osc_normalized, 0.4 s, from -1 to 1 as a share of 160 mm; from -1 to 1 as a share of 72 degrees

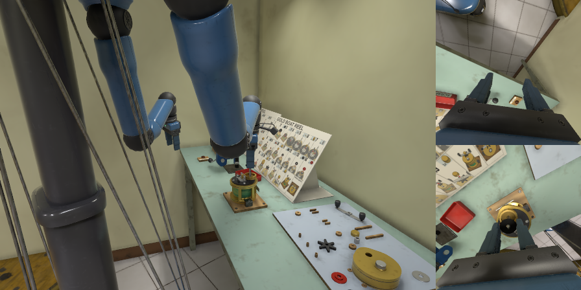R 498 87 162, 0 0 -100, -67 -74 0, 35. L 390 504 163, 11 10 -99, 2 99 10, 64. Base. Camera -166 -581 527, 58 76 -30, 79 -61 -3

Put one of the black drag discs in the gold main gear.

[0.003, -0.004, -0.064, 0.000, 0.000, 0.000, 0.37, 0.000, 0.000, 0.000, 0.000, 0.000, 0.000, -0.37, 0.000, 0.000, 0.000]
